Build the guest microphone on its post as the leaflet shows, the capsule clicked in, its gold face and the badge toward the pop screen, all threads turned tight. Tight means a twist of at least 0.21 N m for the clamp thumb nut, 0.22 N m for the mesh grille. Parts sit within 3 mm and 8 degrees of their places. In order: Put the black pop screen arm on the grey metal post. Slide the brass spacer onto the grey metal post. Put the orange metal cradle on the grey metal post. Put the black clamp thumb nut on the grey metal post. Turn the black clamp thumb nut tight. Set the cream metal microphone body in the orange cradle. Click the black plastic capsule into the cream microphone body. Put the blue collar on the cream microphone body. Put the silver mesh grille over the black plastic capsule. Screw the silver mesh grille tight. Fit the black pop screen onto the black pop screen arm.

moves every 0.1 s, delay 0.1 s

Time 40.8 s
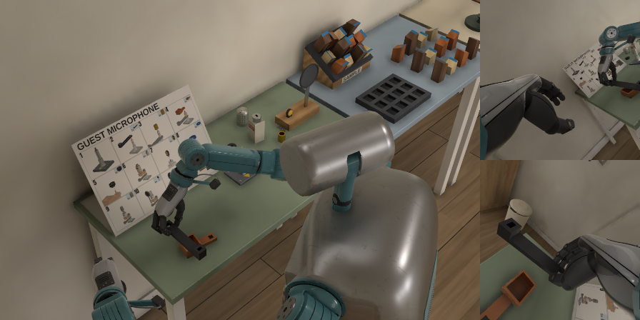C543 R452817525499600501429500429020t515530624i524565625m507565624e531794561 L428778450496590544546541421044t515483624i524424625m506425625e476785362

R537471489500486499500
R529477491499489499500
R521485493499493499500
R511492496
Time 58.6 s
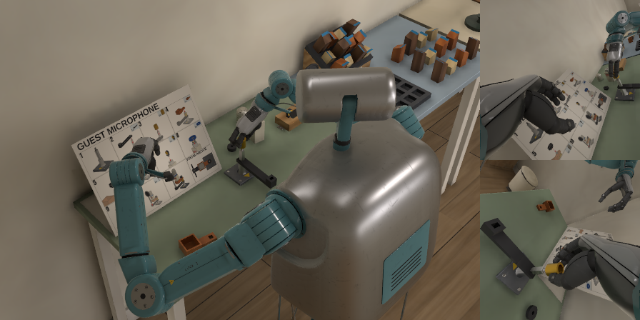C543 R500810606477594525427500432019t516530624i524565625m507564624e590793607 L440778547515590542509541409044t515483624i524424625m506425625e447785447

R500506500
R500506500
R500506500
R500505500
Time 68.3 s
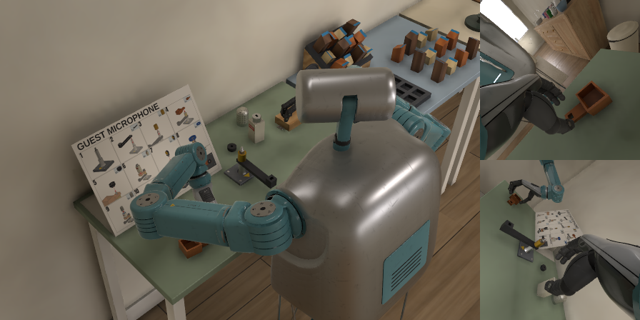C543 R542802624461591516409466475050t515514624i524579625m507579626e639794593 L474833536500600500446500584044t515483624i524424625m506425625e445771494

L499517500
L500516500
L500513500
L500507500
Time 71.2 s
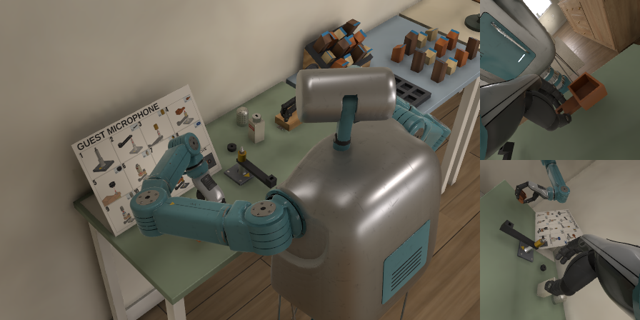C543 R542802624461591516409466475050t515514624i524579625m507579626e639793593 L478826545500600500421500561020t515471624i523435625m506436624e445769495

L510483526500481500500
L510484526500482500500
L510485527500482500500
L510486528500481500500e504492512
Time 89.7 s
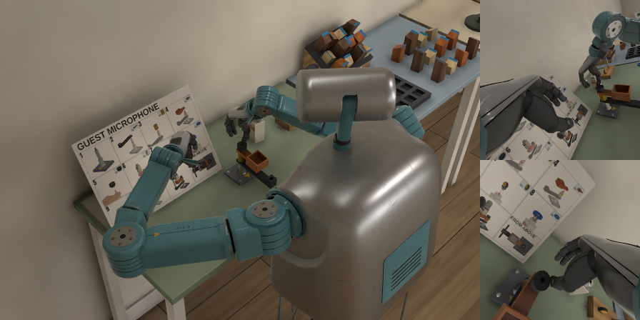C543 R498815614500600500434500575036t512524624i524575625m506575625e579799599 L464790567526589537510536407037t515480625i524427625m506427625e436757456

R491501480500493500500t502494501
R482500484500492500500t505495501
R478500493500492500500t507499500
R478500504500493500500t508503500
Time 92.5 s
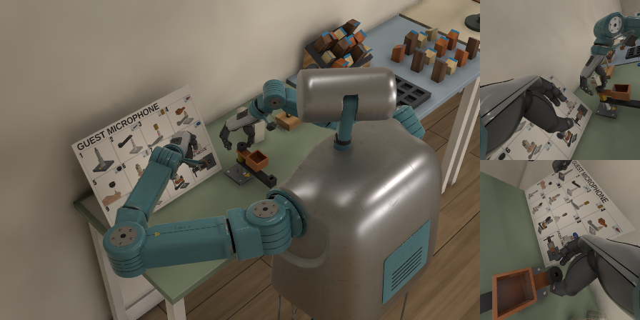C543 R496815605500600500401500512046t505514624i524575625m506575625e585796604 L464790567526589537510536407037t515480625i524427625m506427625e437757456

R479500500500493500500t509504501
R482500511500493501500t507511501
R490500518500493501500t501516500
R499500522500493501500t495518500
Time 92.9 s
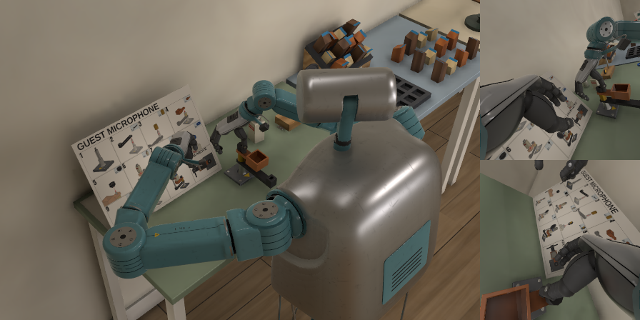C543 R489815603501600500400501501057t523503624i524575625m506575625e579794603 L464790567526589537510536407037t515480625i524427625m506427625e437757456

R510501521501492500500t488516499
R519502517501492500500t482509500
R524504505500492499500t484496501
R523505492500492499500t487486502
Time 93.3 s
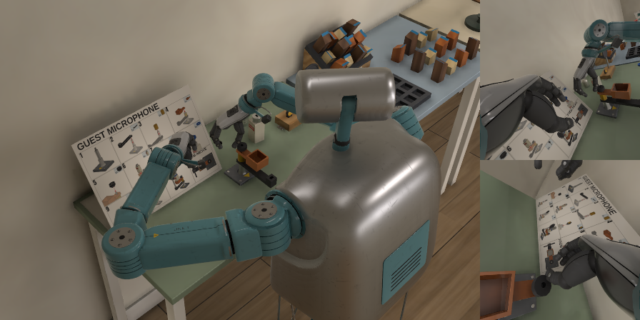C543 R490814609500600500400500491025t522535621i524575625m506575625e581792606 L464790567526589537511536407037t515480625i524427625m506427625e436757456

R515505481500492499500t493479504
R505504475500492499500t500476504
R495503475499492499500t509479504
R485502481499492500500t515490502
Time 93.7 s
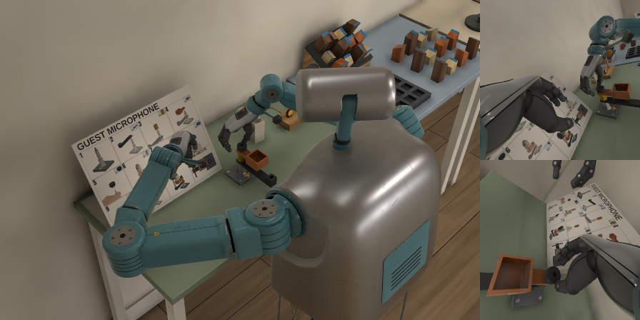C543 R496815604500600501402500481041t498519622i524575625m506575625e585793606 L464790567526589537510535407037t515480625i524427625m506427625e436757456

R479501492499493500500t516501502
R479500502499493501500t514511501
R484500511500492501500t507518501
R492500519500492501500t499523500
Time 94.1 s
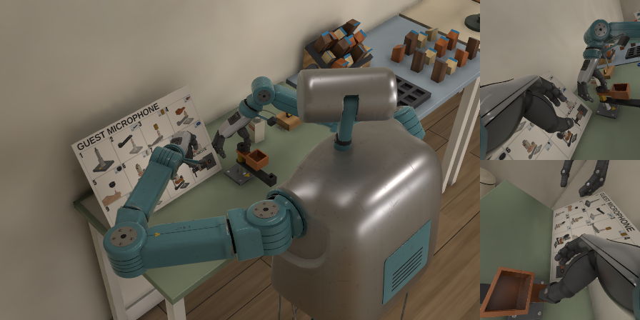C543 R491816600501600500404501471062t522498624i524575625m506575625e578792605 L464790567526589537510536407037t515480625i524427625m506427625e437757456

R502500522501492501500t490523500
R511501520501492501500t482519500
R518501514501492501500t476511500
R520501506501492501500t473502501
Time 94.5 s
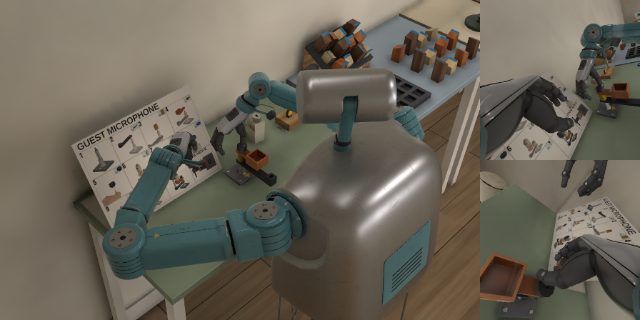C543 R491815604501600499408500461035t540525622i524575625m506575625e578790606 L464790566526589537511536407037t515480625i524427625m506427625e436757456

R519502504501493500500t472492502
R516501508t474483504
R511501512t474478504
Rt474480501
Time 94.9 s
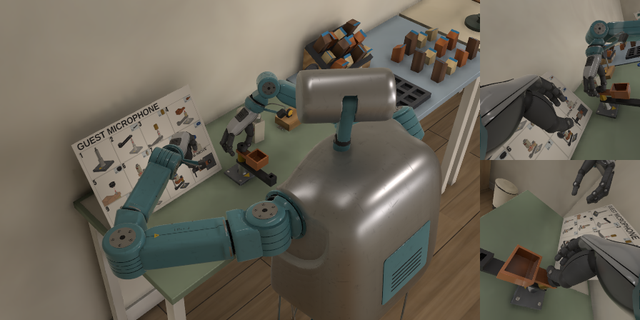C543 R498815603500600500411500454026t525533621i524575625m506575625e584791607 L464790567526589537510536407037t515480625i524427625m506427625e436757456

hold
Rt505497501
Rt512502501
Rt513506501i500498500m500497500
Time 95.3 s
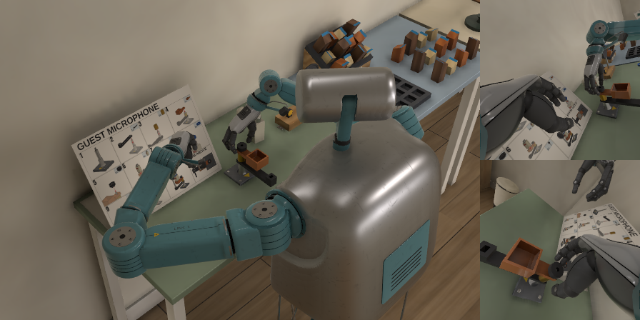C543 R499816606500600500412500453045t502515623i524575625m506575625e585791608 L464790567526589537510536407037t515480625i524427625m506427625e436757456

Rt507510500i500492500m500492500
Rt503512500i500489500m500488500
Rt501511500i500489500m500488500
Rt501509500i500495500m500495500
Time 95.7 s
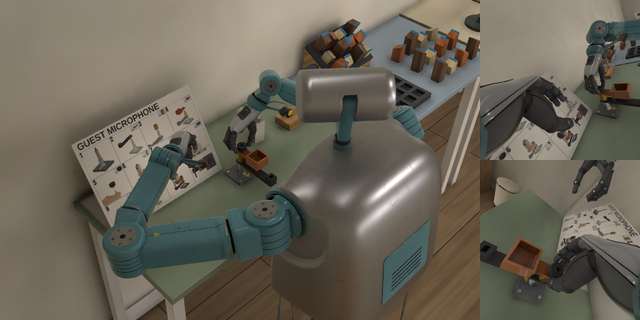C543 R499816606500600500412500453029t514524624i524568625m506568625e585791607 L464790567526589537510536407037t515480625i524427625m506427625e436757456

Rt501503499m500498499
Rt502516495i498493497m500493496
Rt503527490i498487495m499487493
R500500500500502500500t503531488i498485494m499485493
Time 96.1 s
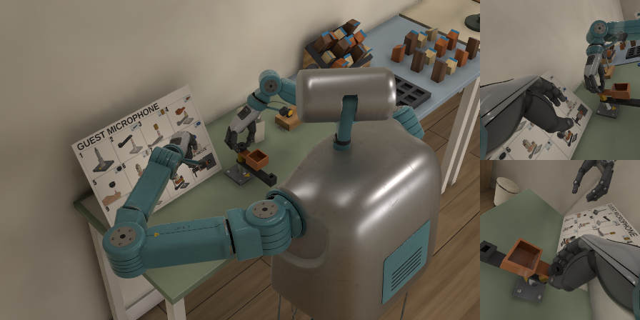C543 R499816606500600500412500453023t515526624i524565625m506565625e585791608 L464790567526589537510536407037t515480625i524427625m506427625e436757456

R500500500500512500500i498484495m499485494
R500499500500523500500t504530489
R500499500500528500500
R500500500500529501500
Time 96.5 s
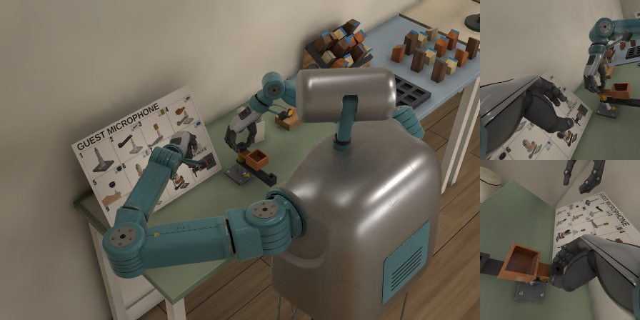C543 R499816606501600500404501474021t514528624i525565625m505564625e587792607 L464790567526589537510536407037t515480625i524427625m506427625e436757456

R500500500500529501500
R500500500500529500500
R500500500500529500500
R500500500500529500500
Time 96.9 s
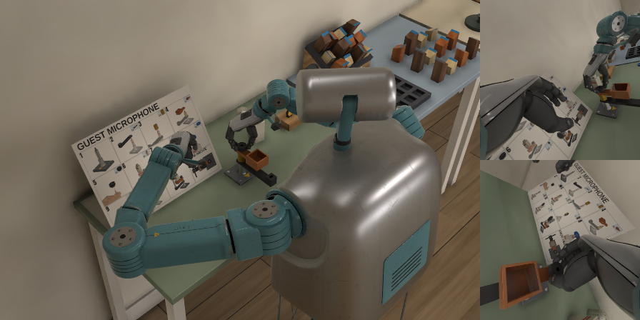C543 R499816606500600500401500516021t514527624i525564625m505563625e589796605 L464790567526589537510536407037t515480625i524427625m506427625e436757456

R500500500500529500500
R500500500500529500500
R500500500500529500500
R500500500500530500500t506530488
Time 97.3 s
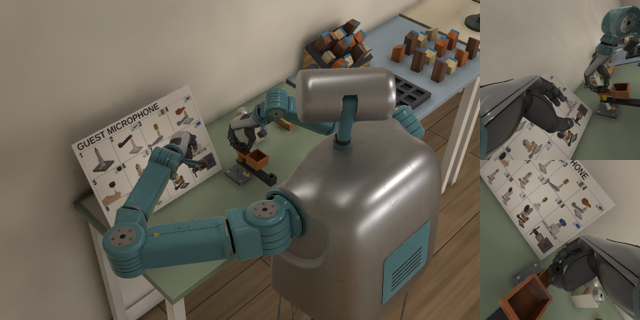C543 R499816606500600500417500555021t514527624i525564625m505564625e586799601 L464790567526589537510536407037t515480625i524427625m506427625e436757456

R500500500501530500500
R500500500501529500500
R499499500500529500500
R499499499500528500500e477498490
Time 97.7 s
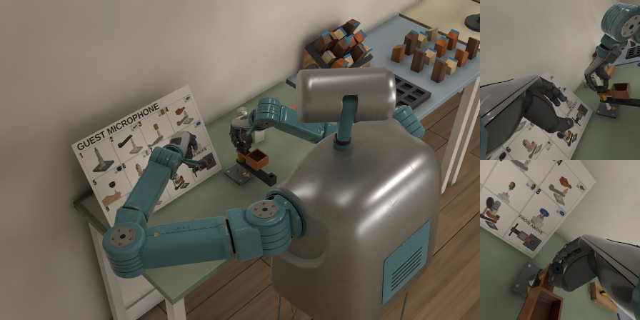C543 R500816606500600500448500585021t514528624i525565625m505563625e578802595 L464790567526589537510536407037t515480625i524427625m506427625e436757456

R498499499500522500500e484487506
R497498498500515500500e493461533
R499499500500513500500e495451540
R500500500499514500500e493454529
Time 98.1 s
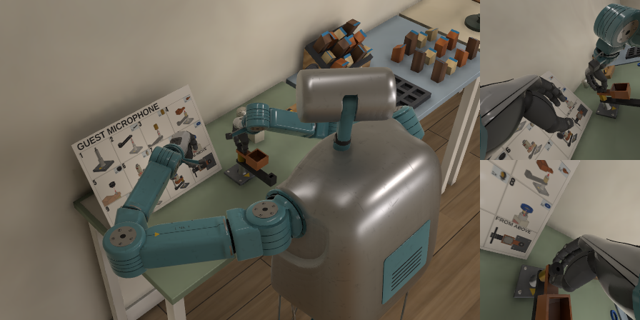C543 R499816606500600501475499597021t513528624i524565625m505564625e571795599 L464790567526589537510536407037t515480625i524427625m506427625e436757456

R499499500499518500500e486453520
R499500500499524500500i497483494e479448515
R500500500499528500500e475451507
R500499501499529500500e476459500
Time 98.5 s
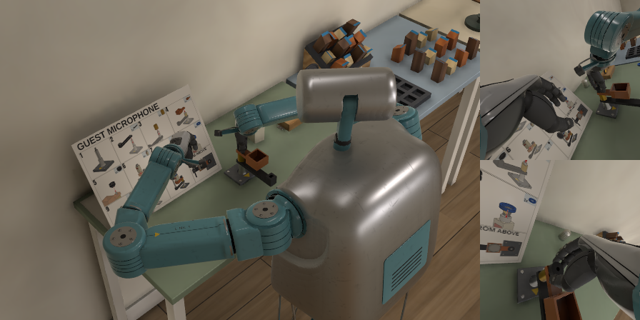C543 R499816606500600501505499600021t513528624i525564625m505564625e566775609 L464790567526589537510535407037t515480625i524427625m506427625e436757456

R500499501499521500500e483474497
R500499501499510500500
hold
hold
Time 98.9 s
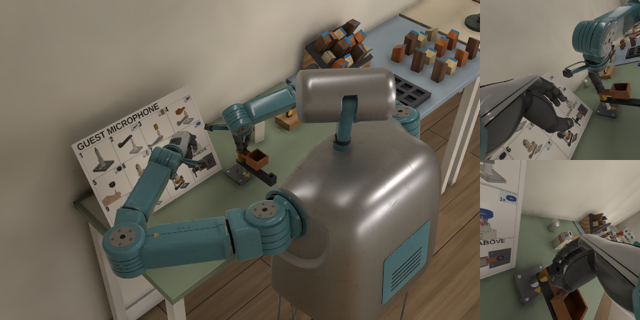C543 R499816606500600501529499596021t513528624i525564625m505564625e559764608 L464790567526589537511536407037t515480625i524427625m506427625e436757456

Rt507527490i497485495m500487494
Rt503513497i498493498m500494498
Rt500499500i500501500m500501500
hold
Rt500499500i500502500m500502500
Rt500499500i500502500m500502500
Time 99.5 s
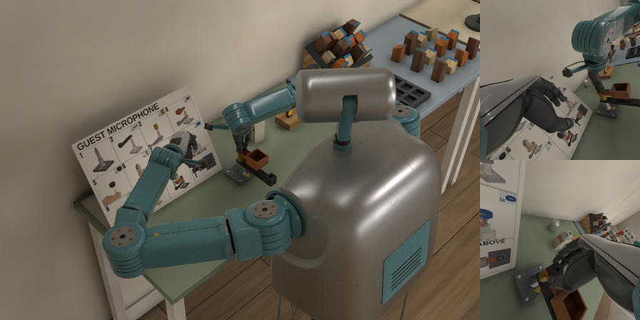C543 R499816606500600500529500596026t513525624i525566625m505565626e559764609 L464790567526589537510536407037t515480625i524427625m506427625e436757456

Rt500497500i500504500m500504500
Rt501492500i500509500m500509500
Rt502493500m501508500
Rt502496500
hold
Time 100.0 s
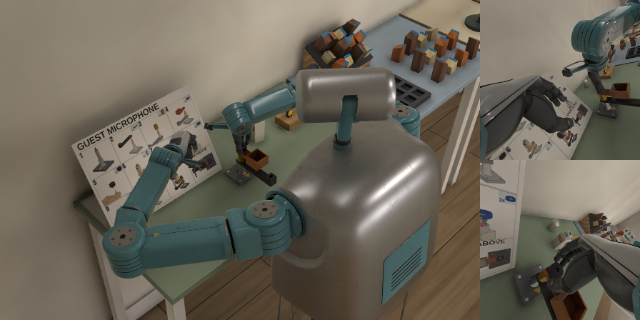C543 R499815606500600500529500596039t514519624i524574625m505573626e559764609 L464790567526589537510536407037t515480625i524427625m506427625e436757456

Rt501501500
R500500500500499500500
R500500500500484500500e508490507
R500500500500464500500
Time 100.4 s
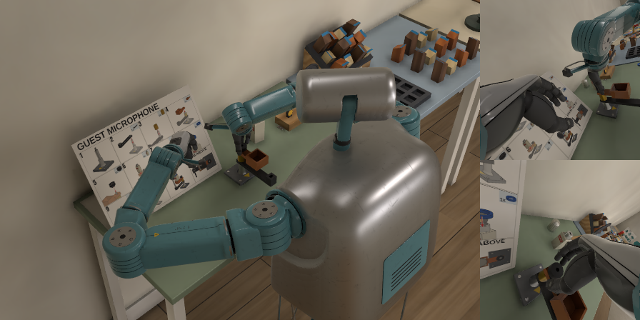C543 R499816606500600500526500596042t515518624i524575625m506575626e559764609 L464790567526589537511536407037t515480625i524427625m506427625e436757456

R500500500500451500500e534484521
R501500500500447499500
R500500500500446499500
R500500499499446500500e547490516
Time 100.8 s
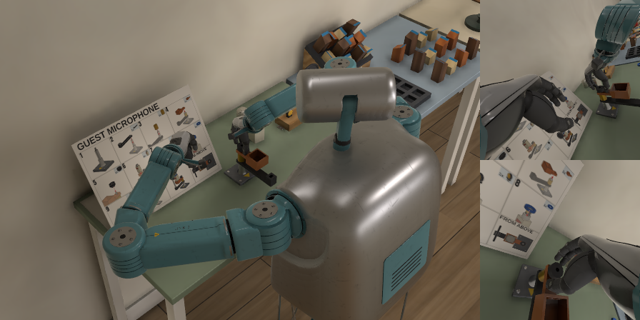C543 R499816606501600501458500591042t515519624i524575625m506575626e572758616 L464790567526589537510536407037t515480625i524427625m506427625e436757456

R500500500499446500500
R501500500499446500500
R500500500499450500500e526490505
R500499501499457501500
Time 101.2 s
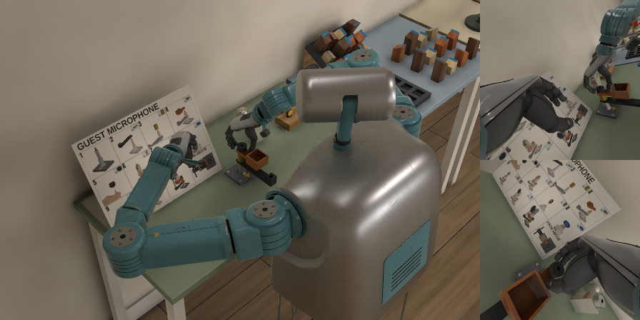C543 R500816606502600501406501535042t515519624i524575625m506575626e589755621 L464790567526589537510536407037t515480625i524427625m506427625e436757456

R499499501499461501500
R499499501499462500500
R499499501499463500500
R499499500500466501500
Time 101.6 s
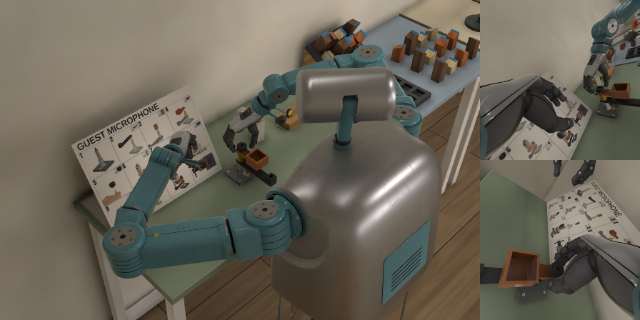C543 R500816606501600500402501478042t515519624i524575625m506575626e592752622 L464790567526589537510536407037t515480625i524427625m506427625e436757456

R500500500500478501500
R500500500500491500500
hold
hold
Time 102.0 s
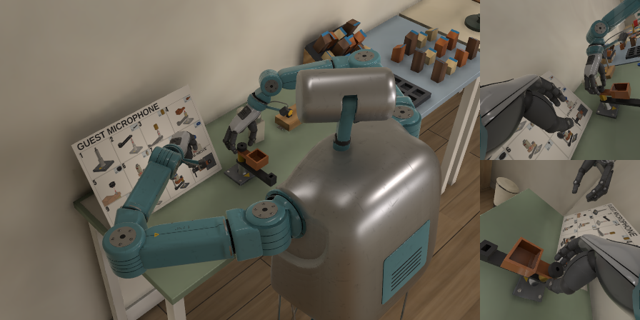C543 R499816606500600500412500453042t515519624i524575625m506575626e590755621 L464790567526589537510536407037t515480625i524427625m506427625e436757456

R500500500500500500500
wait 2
Rt500505500i499494500m500494500
Rt500511500i499489500m500488500
Rt500511500i500488500m500487500
Rt500510500m500494500
Rt500499500i500499500
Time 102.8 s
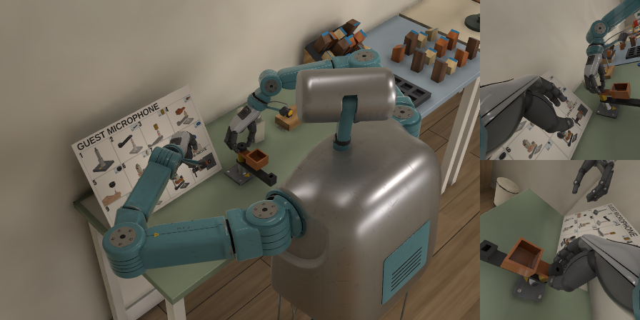C543 R499816606500600500412500453026t515525624i524567626m506566626e590755621 L464790567526589537510536407037t515480625i524427625m506427625e436757456

Rt501512497i499495498m500494497
Rt502524492i498489496m500488494
Rt504532487i498484494m499484492
R500500500500506500500
R500500500500518500500t504531488i497484495m499483493
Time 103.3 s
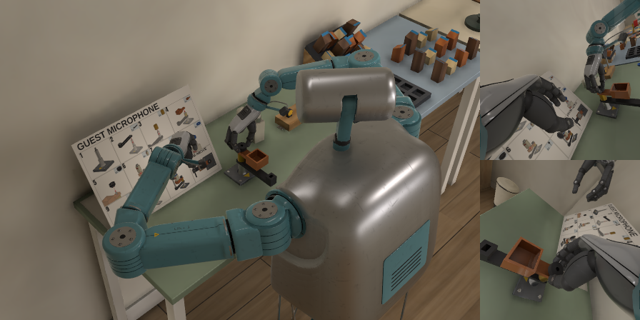C543 R499816606500600500412500453022t515527624i524565625m506564625e590755621 L464790567526589537511536407037t515480625i524427625m506427625e436757456

R500500500500526500500i497484495
R500500500500529500500t505531488
R500500500500530500500
R500500500500530501500
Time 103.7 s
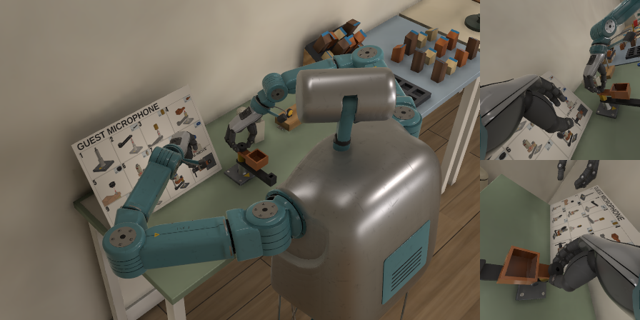C543 R499816606501600500401501483021t513528624i524564625m506564625e592751622 L464790567526589537510536407037t515480625i524427625m506427625e436757456

R500500500500530501500
R500500501500530500500t509531488
R500500501500530500500
R500500501500530500500
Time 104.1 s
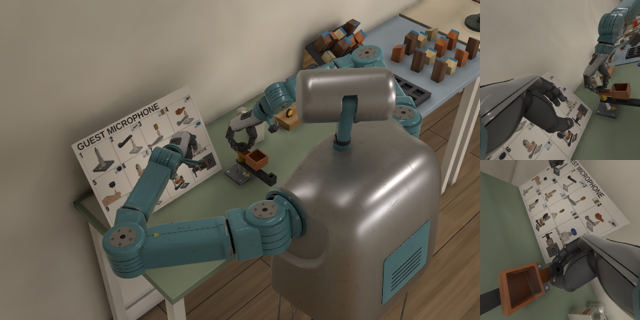C543 R499816606500600500403500526021t511528624i525563625m507565626e591752621 L464790567526589537511536407037t515480625i524427625m506427625e436757456

R500500501500530500500t511532488
R500500501500530500500
R500500501500526500500t513532488
R500500501500518500500
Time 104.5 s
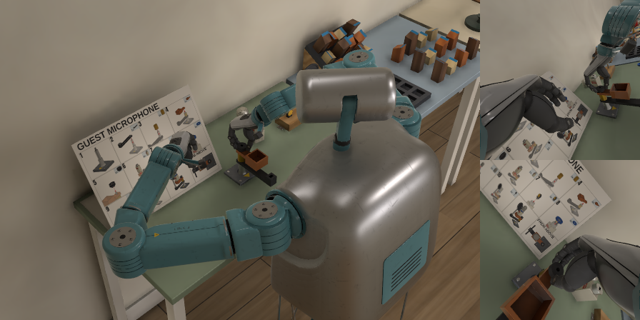C543 R499816606500600500423500563021t509528624i525563625m507565626e585755620 L464790567526589537511536407037t515480625i524427625m506427625e436757456

R500500500500497500500t516532487m498482492
hold
hold
hold
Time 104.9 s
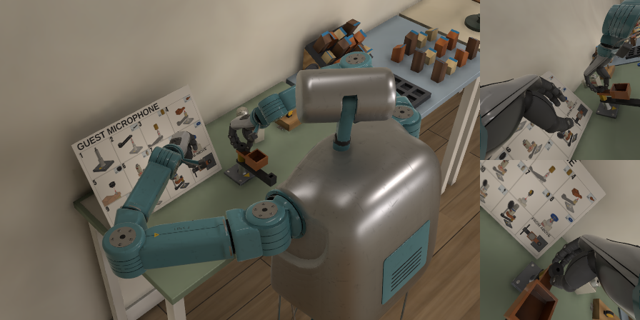C543 R499816606500600500426500568022t511527624i525563625m506565626e584756620 L464790567526589537510536407037t515480625i524427625m506427625e436757456

hold
R500500501500506500500t515533487
R500500501500512500500
R500500501500514500500
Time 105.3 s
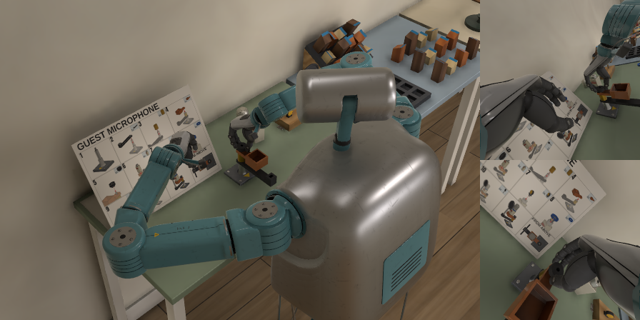C543 R499816606500600500428500569022t512527624i525563625m506565626e583756620 L464790567526589537510536407037t515480625i524427625m506427625e436757456

R501500501500513500500t507531487
R501500501500509500500
hold
hold
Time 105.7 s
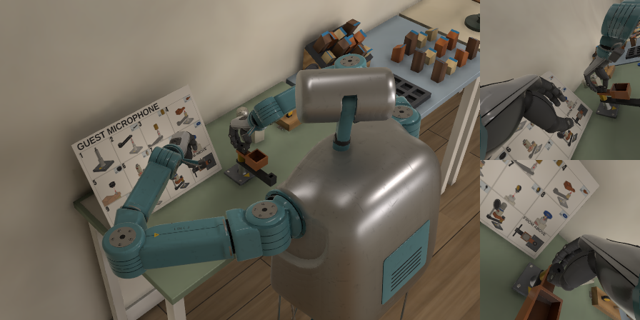C543 R499816605500600500439500579020t518528624i525561625m506566626e579758619 L464790567526589537511536407037t515480625i524427625m506427625e436757456

R500500500500500500500
hold
hold
Rt507531487m500481491
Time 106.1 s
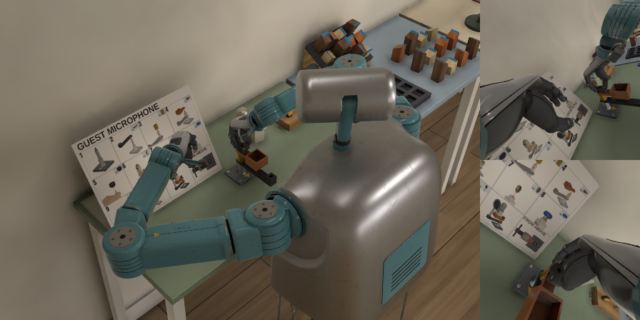C543 R499816605500600500439499579020t517528624i525561625m506566626e579758619 L464790567526589537510536407037t515480625i524427625m506427625e436757456

Rt506526490i497490496m500483493
Rt503511497i499496499m500493498
Rt500499500i500501500m499500500
Rm499501500
Rt501499500i500502500m499502500
Rt501499500i500502500m499502500
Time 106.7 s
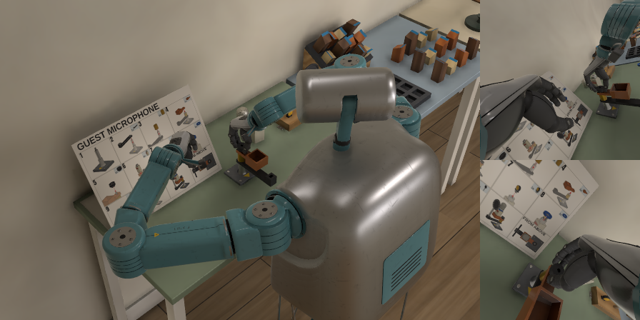C543 R499816605500600500439499580025t517526624i525563625m506568626e579758619 L464790567526589537510536407037t515480625i524427625m506427625e436757456

Rt501496500i500505500m500504500
Rt499491500i500512500m500508499
Rt499493500i499511500m501506499
Rt498496500i499507500
hold
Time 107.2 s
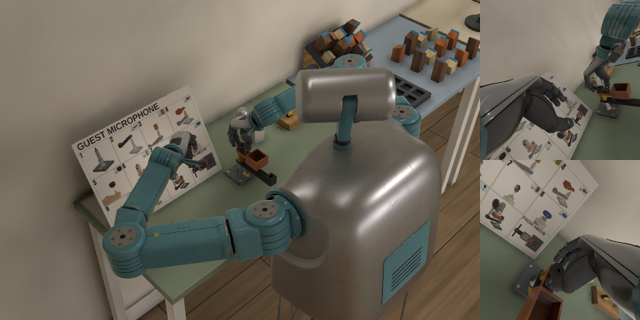C543 R499816605500600500440500580040t516519624i525573625m506574626e579758619 L464790567526589537510536407037t515480625i524427625m506427625e436757456

hold
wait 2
R501491501500501500500
R502480501
R501467501500501500500
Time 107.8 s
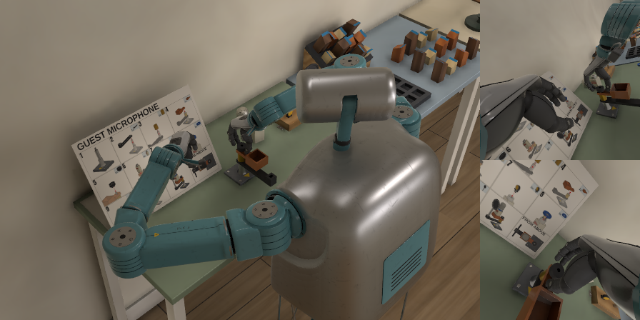C543 R499814605500600500440500580042t515518624i524575625m506575625e579757619 L464790567526589537511536407037t515480625i524427625m506427625e436757456

R501459502500501499500t500498500i500503500m500503500
R503458511503501496500t500492500i500508500m500509500e501473501
R506462523505501492500t500491500i500509500
R509473535506502491500
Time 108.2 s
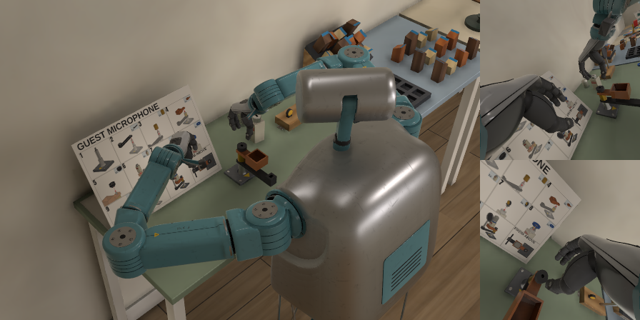C543 R500799607502600502441499581047t515516624i524578625m506578626e580749619 L464790567526589537510536407037t515480625i524427625m506427625e436757456

R512486543506502491500
R514497547506502491500m500501500
R514503547507502491500
R513510546507502491500e505499501
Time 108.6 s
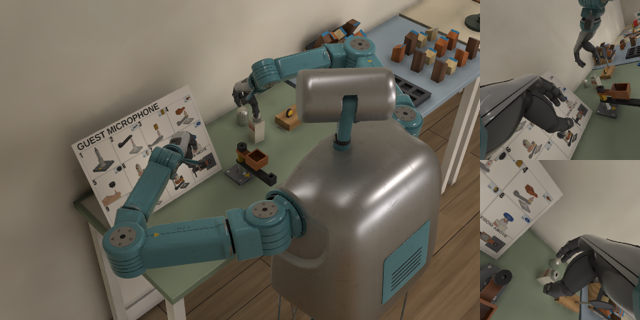C543 R505791625515598510443500582060t515509624i524585625m506584625e583743620 L464790567526589537511536407037t515480625i524427625m506427625e436757456

R513516544507502491500
R511524539506502491500
R509531531505501492500
R505530519505501494500
